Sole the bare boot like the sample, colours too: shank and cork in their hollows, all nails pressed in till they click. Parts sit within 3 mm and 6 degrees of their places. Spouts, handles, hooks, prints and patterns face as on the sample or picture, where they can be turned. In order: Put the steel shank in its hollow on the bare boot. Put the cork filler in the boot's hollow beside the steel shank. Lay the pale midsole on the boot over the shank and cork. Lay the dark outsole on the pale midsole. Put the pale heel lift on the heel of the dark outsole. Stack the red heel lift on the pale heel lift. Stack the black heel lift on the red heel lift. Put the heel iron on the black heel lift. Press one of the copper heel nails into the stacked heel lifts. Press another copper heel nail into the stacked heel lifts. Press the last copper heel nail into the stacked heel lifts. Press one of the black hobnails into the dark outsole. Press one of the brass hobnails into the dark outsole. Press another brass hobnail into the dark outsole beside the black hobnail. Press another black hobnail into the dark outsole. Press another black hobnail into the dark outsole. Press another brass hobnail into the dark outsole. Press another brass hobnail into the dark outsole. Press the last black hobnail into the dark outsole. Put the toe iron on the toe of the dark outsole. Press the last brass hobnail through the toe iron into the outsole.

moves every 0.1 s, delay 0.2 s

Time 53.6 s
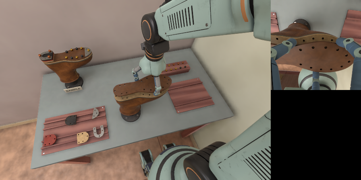C560 R520613328500600500598500482101t500445647i550528647m446531646e551502262 E486560

R499503501t499503500i479497498
R498507502500499500500t499503500
R498509501t499503500m526494499
R499509501t499503500
R500509500t499503500
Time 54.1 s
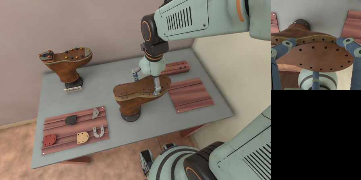C560 R520614329500600500598500483100t500445647i550528647m446531646e550502263 E486560

R501509500t499503500m526493499
R500509500t499502500
R500509500t499502500
R500509500t499502500
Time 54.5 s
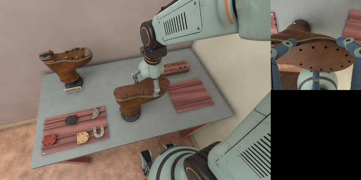C560 R520618329500600500599500483100t500445647i550528647m446532646e549503266 E486560

R500508500t499502500
R500505500t499503500
Rt499503500
Rt499503500
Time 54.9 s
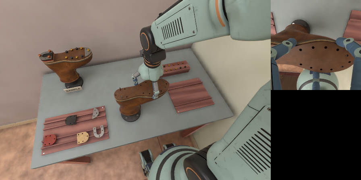C560 R520622329500600500599500483100t500445647i550528647m446532646e548503268 E486560

Rt499502500
Rt499502500i484498500m519493500
Rt500501500i495499500m507498501
Rt500499500i501501500m499501500
Rt500497500i503502500m498502500
Rt500494500i504503500m496503500
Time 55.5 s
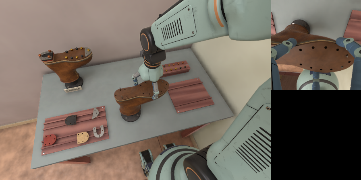C560 R520623329500600500599500483101t500445647i550528647m446532646e548503269 E486560

Rt500491500i507505500m495503500
Ri505504500m496502500
Ri503502500m501499500
Rt500498499
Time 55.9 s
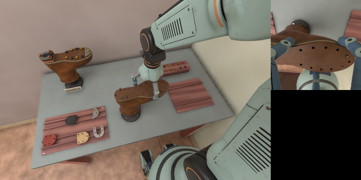C560 R520623329500600500599500483112t500439647i555531647m442534646e548503269 E486560

hold
Rm501499500
hold
hold
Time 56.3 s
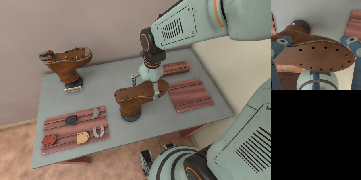C560 R520623329500600500599500483116t500435646i558533647m442534646e548503268 E486560

R500494500
R499487500t500506500i495498499m506496500
R494482496500499500500t500512500i490495499m511493500
R487479492500498500500i490495500m511493500
R477475487500497500500t500507500i489494500m511494500
